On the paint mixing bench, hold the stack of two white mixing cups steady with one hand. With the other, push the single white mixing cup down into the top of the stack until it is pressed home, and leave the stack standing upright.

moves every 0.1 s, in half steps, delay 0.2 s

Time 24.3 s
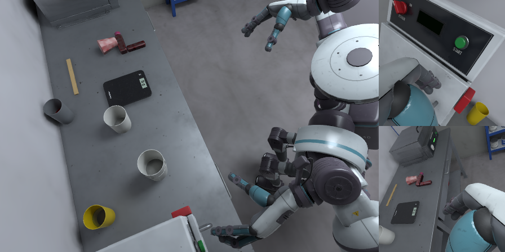C568 R556657396436558449465537586119t521486652i530630654m506630655e618656501 L522660261425560529533495594119t521513652i530370654m506370654e639669189

hold
R490504499 L501494510
R474512496502498500500 L504484524500502500500
R451522492504496500500 L500472544500506502500
R429530488506494503500 L494462566500508502500
R413536484506494503500 L477460578500510502500
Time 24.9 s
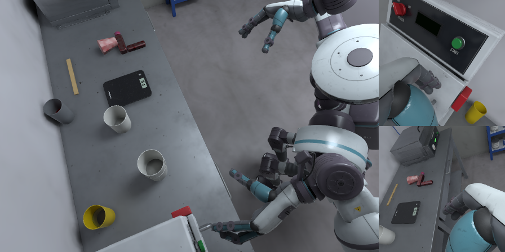C568 R551659395437559449464535586119t521486652i530630654m506630655e614658501 L523657266426559531535495594119t521514652i530370654m506370654e637665190

R405538483508494503500e447520485 L460460583500512502500
R401538485508494505500 L443468577502514502500
R403538483508492505500 L427478570502514504500
R403538483506492505500 L414494559502514504500
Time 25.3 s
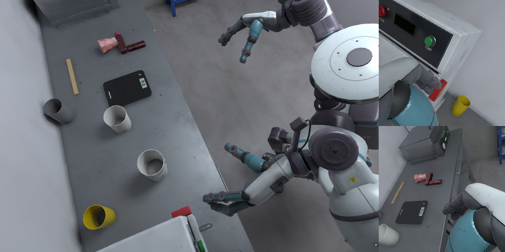C568 R528668391439561450458529586119t521486652i530630654m506630655e602662497 L514648285428559536543496590119t521514652i530370654m506370654e625647196

R401538485506494505500 L405510550502512504500
R401538483508494505500e454522480 L404526540502512504500
R401538483508494505500 L405538530501512506500
R403536483508494505500 L410550520501512506500e430512500
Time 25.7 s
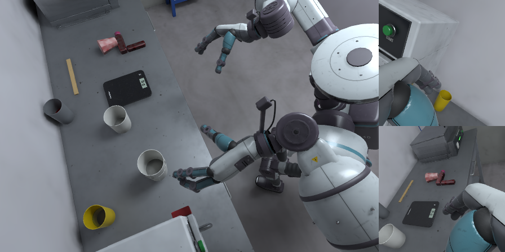C568 R509675388441563450453524585119t521486652i530630654m506630655e591668493 L497650295430558542549497587119t521514652i530370654m506370654e609638202

R401538483506494505500 L416564515502512504500e434524494
R401538483505494507500 L425576507502510504500e435536488
R401540483508494505500 L432584502502510504500e439548482
R403538481508494505500 L444592497502510504500e446560479
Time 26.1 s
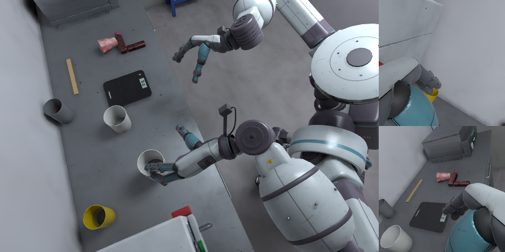C568 R485685384442565450448517584119t521486652i530630654m506630655e581674487 L477665299433556548557498582119t521514652i530370654m506370654e594641201

R403540481508494505500 L455600492502508504500e454568474
R405540481508492505500 L467602489502506504500e462572472
R405542481508492505500 L477604488500506502500e474570474
R405542479505494507500 L485606487500506502500e486562477
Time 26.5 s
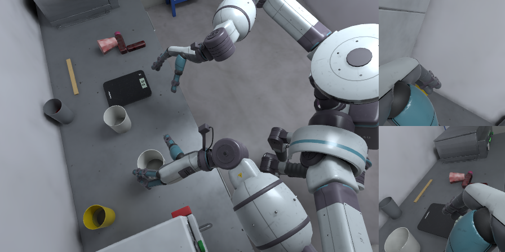C568 R465694380444567451443512581119t521486652i530630654m506630655e571678479 L468686298435554553562499578119t521514652i530370654m506370654e584654196

R406542477505494507500 L491606483500506502500e498548480
R408546478508494505500 L502606482500506502500e505532486
R408546478508494505500 L508606481500506502500e511520489
R414546476508494505500 L514600483e507530487
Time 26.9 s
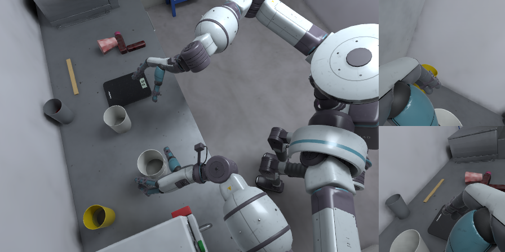C568 R447702375445568452439506579119t521486652i530630654m506630655e562684470 L466706295436554555565500576119t521514652i530370654m506370654e583665192

R422542477506494505500 L516590483500504500500e507538487
R440534480506496505500 L513572487e505526490
R459524486 L511548491e503518492
R478512494 L509526495500500500500e503516494
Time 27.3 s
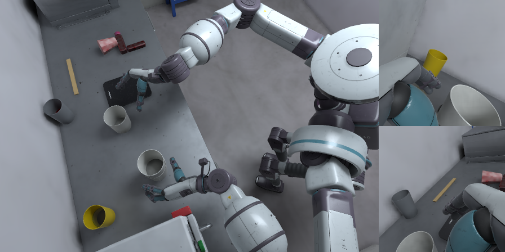C568 R430711371446570453435501576119t521486652i530630654m506630655e554688460 L469725292438553558568500573119t521514652i530370654m506370654e584671190

R490504499500500502500
R498500500
L500500500
hold
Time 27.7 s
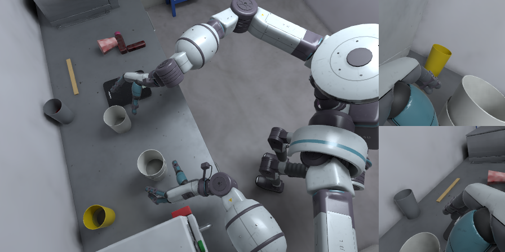C568 R427713370446570453435500576119t521486652i530630654m506630655e553689458 L470728291438553558568500573119t521514652i530370654m506370654e585673189

R494508495 L496504504
R485518487 L491510511
R472534475 L482520520
R463546469 L473526528
R459552466 L471528530
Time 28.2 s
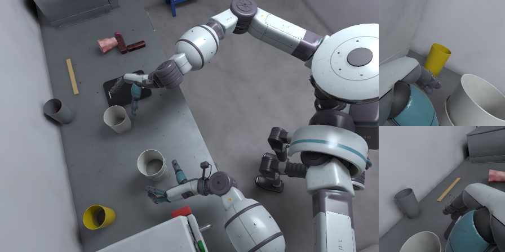C568 R425715368446569453435500576119t521486652i530630654m506630655e550691454 L469730293438553558568500573119t521514652i530370654m506370654e580678189

R459552466 L473526530
R468542471 L478522524
R478530478 L484516517500500500500
R487516489 L491508509
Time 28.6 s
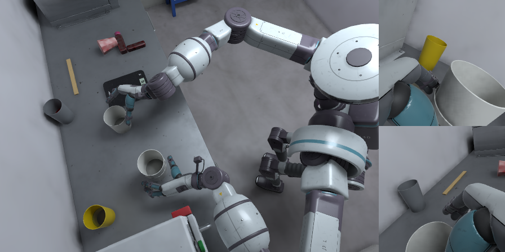C568 R416727361446570453435501576119t521486652i530630654m506630655e545697445 L463735299438553558568500573119t521514652i530370654m506370654e570691191

L498502504
R500500500
hold
hold
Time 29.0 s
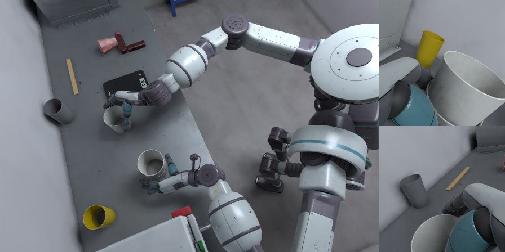C568 R414730358446570453435500576119t521486652i530630654m506630655e544699442 L461737301438553558568500573119t521514652i530370654m506370654e568693191

Rt500503501i500497501m500496500 Lt500497501i500503501m500504500
Rt500505501i500495501m500495500 Lt500493501i500507501m500507500
Rm500495500 Lt500490501i500510501m500510500
Rt500504501i500495500m500495500 Lt500489500i500510500m500511500
Rt500506500i500496500m500495500 Lt500490500i500509500m500511500
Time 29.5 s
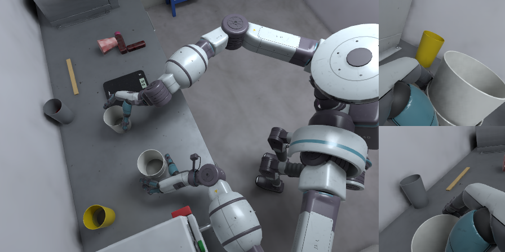C568 R414730358446569453435500576115t522490653i530625655m506626654e544699442 L461737301438553558568500573113t522509653i530376655m506375654e568693191

Ri500496500m500495500 Lt500495501i500502500m500502500
Ri500496500m500495500 Lt500499500m500501500
Rt500504500i500496500m500495500 Lt500498500i500502500m500502500
Rt500505500i500496500m500495500 Lt500494500
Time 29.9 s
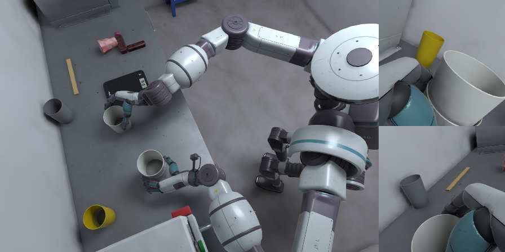C568 R414730358446569453435500576103t522497653i530620655m506620654e544699442 L461737301438553558568500573094t522499654i530385655m506384654e568693191

Rt500506500i500496500m500495500 Lt500487501i500508501m500505500
Rt500505500i500496500m500495500 Lt500487501i500508501m500504500
Rt500499500i500501500m500495500 Lt500490501i500507501
Rt500505501i500498500m500499500 Lt500491500i500507500m500504500
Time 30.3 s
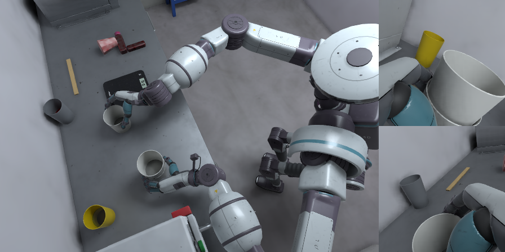C568 R414730358446569453435500576094t522501653i530615655m506615654e544699442 L461737301438553558568500573088t522495654i530386655m506387654e568693191

Rt500513501i500494501m500498500
Rt500521501i500489501m500496500 Lt500489500i500507500
Ri500489501m500494500 Lt500490500
Ri500489501m500493500 Lt500493500i500504500m500502500
Rt501517500 Lt500495500i500503500
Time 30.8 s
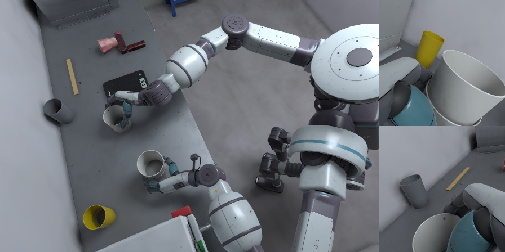C568 R414730358446569453435500576088t521505654i530613655m506613655e544699442 L461737301438553558568500573088t521495653i530387655m506388655e568693191

Lt500497500i500502500m500501500
Lt500498500i500501500
Lt500499500i500500501m499500500
R502490496
R507474491 Lt500499500
R516452481502498500500 Li500502500m501500500
R523436472502496498500 Lt501495501i500504500m501501500
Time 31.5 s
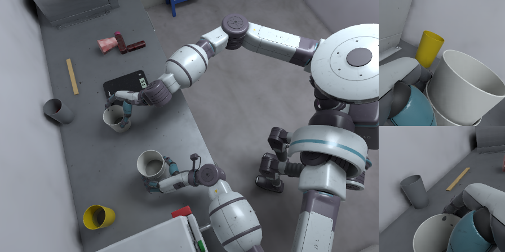C568 R414727358446569453435500576087t521505654i530613655m506613655e544697442 L461737301438553558568500573090t521496653i530386655m505387655e568693191

R529424463502496498500 Lt501494501m501502500
R534422457502496496500
R539422449504494496500
R541424445504492496500 Lt500493500i499504500m500503500
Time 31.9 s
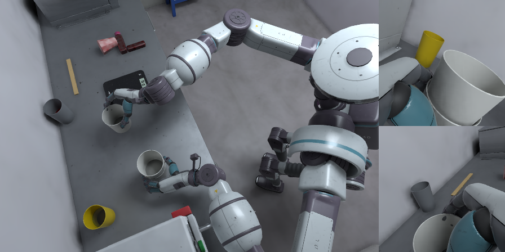C568 R421712350448571452433500574087t521506654i530613655m506613655e544688440 L461737301438553558568500573089t522496654i530387655m506387655e568693191

R543424444504492496500 Li499505500
R543426444504494496500
R546428440504494496500e505438466 Lt500494500i500504500m500502500
R548434436505492494500e513416463 Lt500496500i500502500m500501500
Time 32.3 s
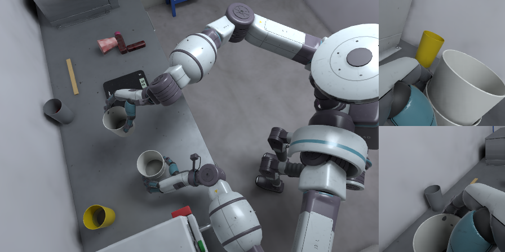C568 R430696338452573452429499571087t521506654i530613655m506613655e545678434 L461737301438553558568500573088t522496653i529387655m506388655e568693191

R552444434505492494500e521406464 Lt500497500i500501500
R559456429502494496500e522416462 Lt500498500
R561472425502494498500e512444459 Lt500498500i500501500
R561488421502496496500 Lt500499500m500500499
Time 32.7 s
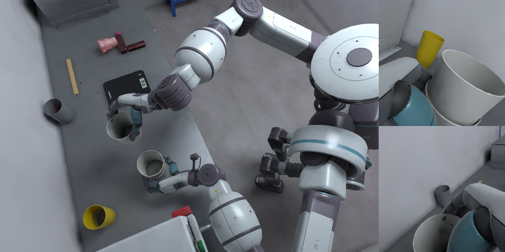C568 R442683323456576452426500567087t521506654i530613655m506613655e548659426 L461737301438553558568500573089t522496653i530387655m506388655e568693191

R557500423502496496500 Li500500501
R552506430502496498500
R543506446 Lm500500501
R531504463 Li500501500
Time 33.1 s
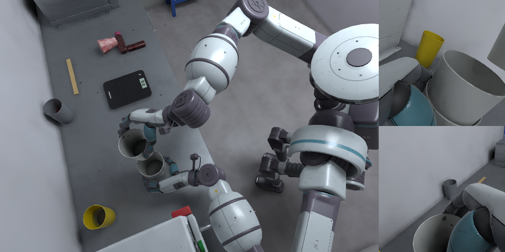C568 R454683307459577452424500565087t521506654i530613655m506613655e549654418 L461737301438553558568500573090t522497653i530386655m506387654e568693191

R516502481500498498500 Lt500497501i500502500m500501501
R505500494 Lt500495501i500504500m500502500
Lt500494501
R500500500 Lt500492500i500505500m500503500
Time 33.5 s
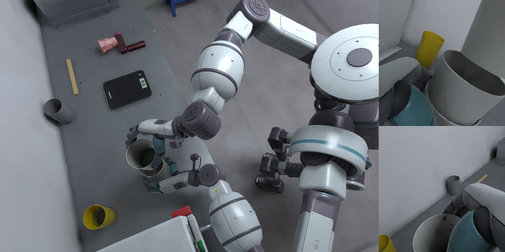C568 R459683302460578452423500564087t521506654i530613655m506613655e549654414 L461737301438553558568500573089t522496654i530386655m506387655e568693191

Lt500491500i500505500
R500504496t501519500i499487501m500493500 Lm500503500
R503512492498500498500i499487500 Lt500493500i500504500
R503518490498500496500t501520499i500486500m500492499 Lt500495500i500503500m500502500
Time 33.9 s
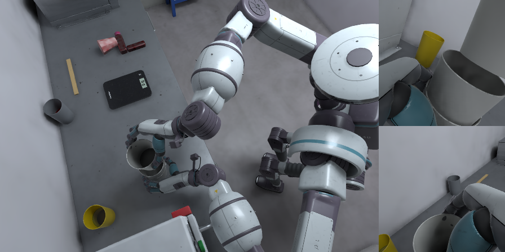C568 R459684301460578451423500564087t521506654i529613655m506613655e548654414 L461737301438553558568500573088t522495653i530387655m506388655e568693191

R501518494 Lt500497500i500502500m500501500
R498514498500500500500 Lt500498500i500501500
R498510498498500504500
R500510500493500505500 Lt501499500i500500501
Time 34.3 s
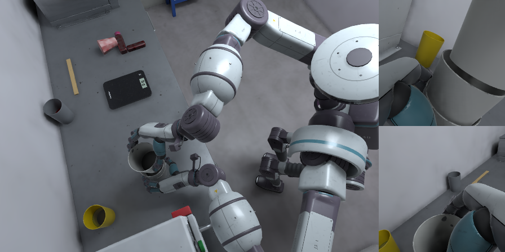C568 R459687300461578451423502564086t521505653i530611655m506612654e547656413 L461737301438553558568500573089t521496653i530387655m506387655e568693191

R505512507489500507500 Lm500501500
R509520511489500509500 Lm500500499
R511526513491500507500 Li500501500
R507534509493500505500 Lt500497500
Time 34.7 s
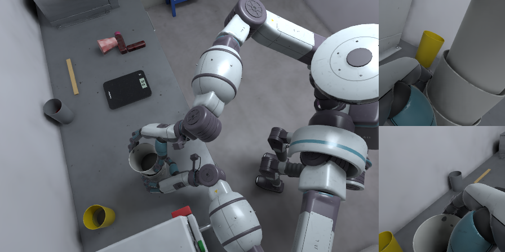C568 R460690301457572446423502564086t522505653i530611655m506611654e547658418 L461737301438553558568500573090t522497653i530386655m506388654e568693191

R502538502 Lt500496501i500501500m500501501
R500538500 Li500502500
R502534500 Li500501500
R502528502 Lt500495500i500502500m500502500
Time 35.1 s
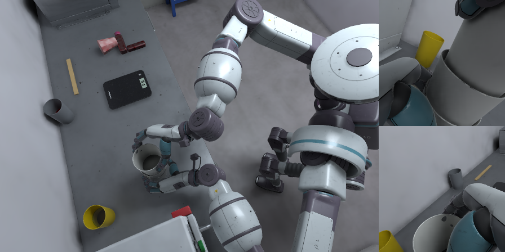C568 R460697302455570444423501564086t522505653i530611655m506611654e546663421 L461737301438553558568500573090t522497653i530387655m506387655e568693191

R500524502500500498500 Lt500491500i500504500m500503500
R500520500 Lt500490500i500506500m500504500
R500518498 Lt500492500i500505500
Lt500494500i500503500m500503499
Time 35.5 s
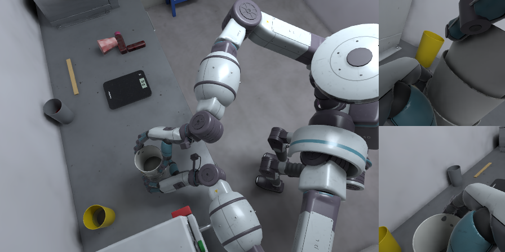C568 R461702302455570444423501564086t523505653i531612655m506612654e545665422 L461737301438553558568500573088t522495653i530387655m506387655e568693191

Lt500496500i500502500m500502499
Lt500497500i500501500m500501500
R500506498
Ri498488501m500494500 Lt500498500i501500500
R500502500t500509500i499494500m500497500 Lm501501500
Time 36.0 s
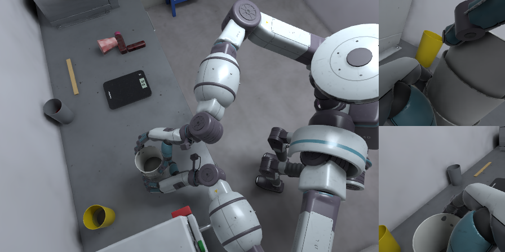C568 R461703302455570444423501564086t523505653i531612655m506612654e545665422 L461737301438553558568500573089t521496653i529387655m505387654e568693191

R500500500t500499500i500499500m500499500 Lt500499500
R500498500i501500500m500501500
Ri500501500 Li499500500
Rt500501500m500501500
Rt501500500i500501500m500501500
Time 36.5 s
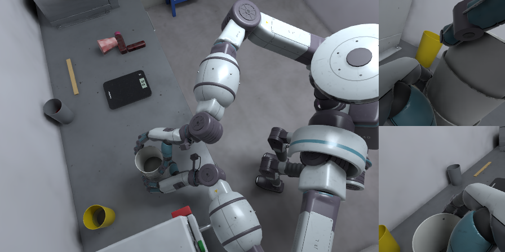C568 R461703302455570444423501564092t522502653i531614655m506614654e545665422 L461737301438553558568500573090t521497653i530387655m506387654e568693191

R500492500502500502500t500495500i500504500m500505500
R500480500504500504500t500491500i499508500m500509500
R500466498505500507500t499490500i499510500m500509500
R498456496509500509500t499495500i499505500m500504500
R494458495509500511500t499500500i499500500
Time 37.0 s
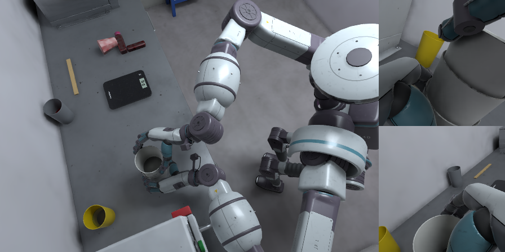C568 R460699302453570446423498564109t522493653i530623655m506622654e546663421 L461737301438553558568500573090t521497653i529386655m506387654e568693191

R492470495507500509500t500502500i500498500
R494486495506500505500i500499500
R498494498
hold
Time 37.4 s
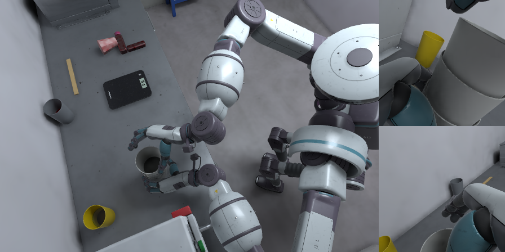C568 R459692301449570450423489563109t521494653i530623655m506623654e547658418 L461737301438553558568500573090t521497653i529386655m506387654e568693191

hold
R500502500t500503500i500498500m500498500
R500504500t500506500i500494500m500494500
R500504500t500509500i500491500m500491500
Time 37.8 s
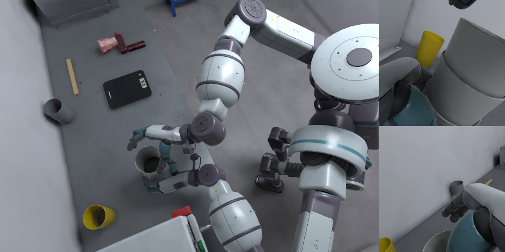C568 R459692301449570451423489563108t521494653i530622655m506623654e547658418 L461737301438553558568500573090t521497653i529386655m506387654e568693191

R500504500t500510500i500490500m500489500
R500504500t500506500i500490500m500489500
R500504500t500505500i500495500m500495500
R500506500t500501500i500501500m499500500
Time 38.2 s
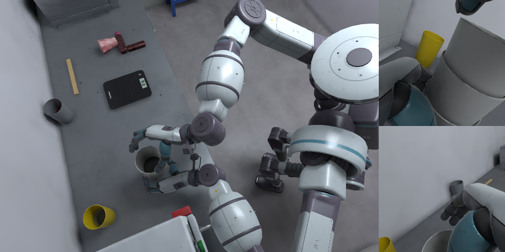C568 R459693301449570451423489563085t522505653i530610655m506611654e547658418 L461737301438553558568500573090t521497653i529386655m506387654e568693191

R500506500t500508500i500497500m500499500
R500506500t500501500i500498500
R500506500t500501500i500499500m500499500
R500510500t499507500i500496500m500496500
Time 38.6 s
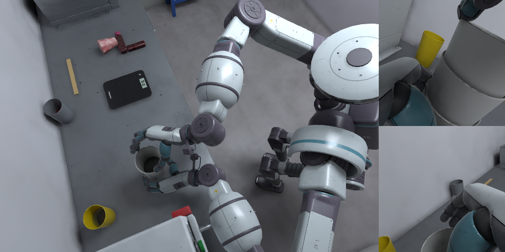C568 R459694301449570451423489563078t522510653i530607655m506609654e547659418 L461737301438553558568500573090t521497653i529386655m506387654e568693191

R500514500t499507500i500497500
R500516500e500500500
R500518500i500499500
R498520498t496503500m499497500 Lm500501500
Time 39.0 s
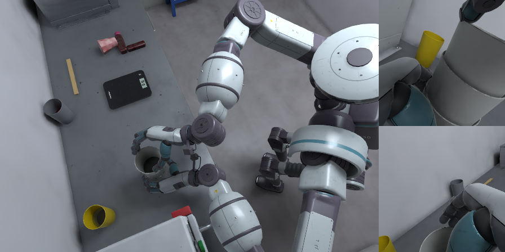C568 R459695301449570450423489563074t525512653i530604655m507608654e547659418 L461737301438553558568500573090t521497653i529386655m506387654e568693191

Rt496501500i500501500 L498500500
Rt495500500
Ri500502500m498497500
Rt494499500
hold
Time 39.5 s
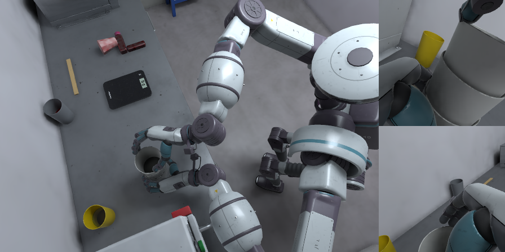C568 R459695301449570450423489563075t527512653i530605655m507609654e547659418 L461737301438553558568500573090t521497653i529386655m506387654e568693191

R496514496t494498500i500501500m499497500 Lt500499500m500501500
R496500496t494493501i500507501m499503501 Lt500499500m500501500
R500480500t494486501i500514501m499512501 Lt500501500i500499500m500499500
R514464517500500500500t496483500i500521499m500520500
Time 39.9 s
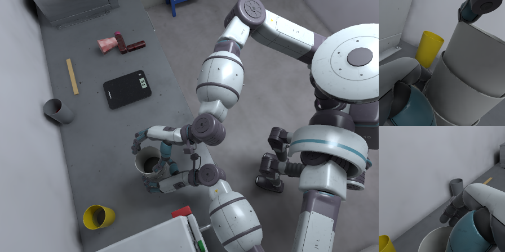C568 R459695301449570450423490563079t526510654i530608655m506610654e547659418 L461737301438553558568500573090t521497653i529386655m506387654e568693191

R533454539496500498500t498482497m500517499 Lt500501500i500498500m500498500
R549462561492500495500i500509498 Lt500502500i500498500m500498500
R558476571493500493500 Lt500504500i500496500m500496500
R556486571493500491500m500501500 Lt500507500i500494500m500494500
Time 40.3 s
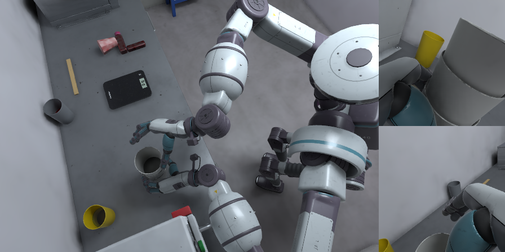C568 R466687309450570448423492564119t522489652i530629654m506629654e551655427 L461737301438553558568500573093t521498653i529384655m506385654e568693191

R549488563495500493500t500499500 L500500498t500509500i500494500m500491500
R538490546497500494500 L509494491t500509500i500490499m500490500
R525492530e519492534 L518484484t500509499i500492499m500490500
R513496515498500496500 L526474474498500498500
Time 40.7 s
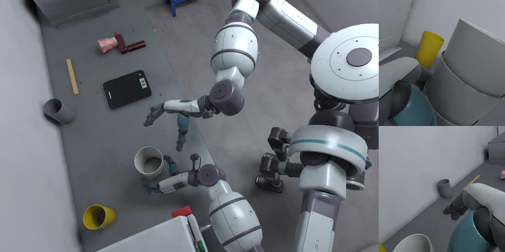C568 R476684322453569445423499564119t521486652i530629654m506630654e556655442 L462736300438553558568500573112t521508653i529376654m506376655e569692191

L533470469494500495500
R500500500 L535466467489500489500
L533466469484500482500
R500500502 L528468474482500478500
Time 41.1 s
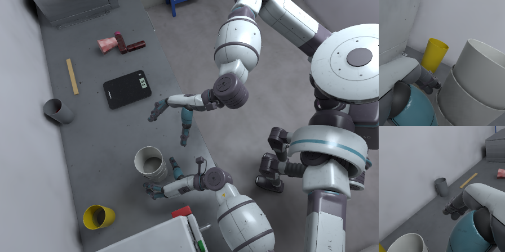C568 R478684323454569445423500564119t521486652i530629654m506630654e558654445 L469731294440558555568500573119t521513652i529370654m506370655e579678189

L522472480480500476500
L518478484480500478500
L515482485482502480500
L511486489487502485500
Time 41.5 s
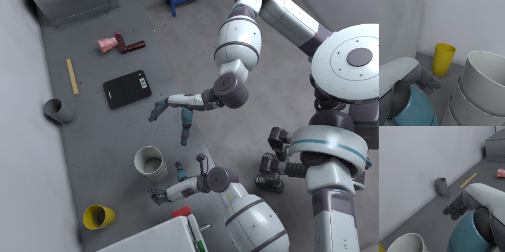C568 R478684324454569445423500564119t521486652i530629654m506630654e558654445 L474725288450574546568500574119t521514652i529370654m506370655e584668191

L509488493491500489500
L504494496495500493500
hold
hold
